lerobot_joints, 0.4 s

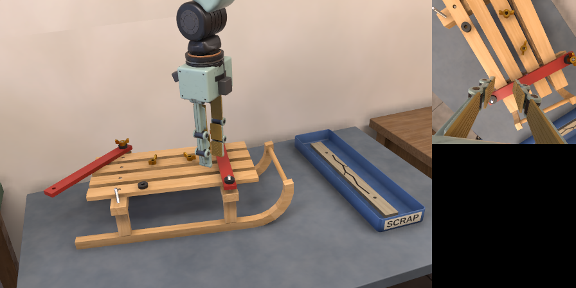R joints -17 35 110 1 35 -6, 711 208 215, -1 0 -100, 38 -92 -1, 48. Torso joints 146. Base. Camera -97 773 764, 72 -52 -47, -61 -79 -5
{"j1.pos": -16.9, "j2.pos": 35.4, "j3.pos": 110.4, "j4.pos": 0.5, "j5.pos": 34.7, "j6.pos": -6.2, "grip.pos": 27, "t1.pos": 146.0, "forward.pos": 0.0, "left.pos": 0.0, "turn_left.pos": 0.0}

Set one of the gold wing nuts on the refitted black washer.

{"j1.pos": -15.0, "j2.pos": 40.7, "j3.pos": 98.4, "j4.pos": -0.1, "j5.pos": 40.8, "j6.pos": -5.4, "grip.pos": 27, "t1.pos": 145.9, "forward.pos": 0.0, "left.pos": 0.0, "turn_left.pos": 0.0}
